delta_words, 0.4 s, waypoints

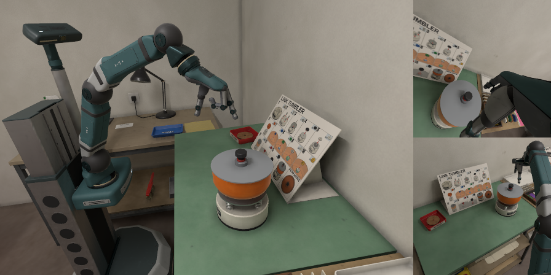R 8 226 610, 0 100 0, 91 0 -42, 72, tips 15 -12 123, 15 106 124, 6 43 74. Camera 575, -4 44 90, 100 8 0

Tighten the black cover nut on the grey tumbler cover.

R left 9 up 7 away 3 tipaway 0 close 1t500500500i500500500m500500500
